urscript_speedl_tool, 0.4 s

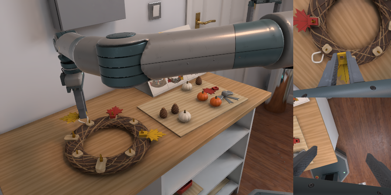R 552 295 1198, 1 100 0, 97 0 26, 128. L -251 456 726, 1 100 0, 17 0 -99, 21. Base. Camera 576, -2 49 87, 100 5 0

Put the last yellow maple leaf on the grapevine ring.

speedl(in_tool([0.000, -0.001, 0.000, 0.00, 0.00, 0.00]), a=5) # right
rq_move(0) # right
speedl(in_tool([-0.065, 0.045, 0.053, 0.00, 0.01, 0.29]), a=5) # left
rq_move(254) # left
set_base([0.000, 0.000, 0.000])
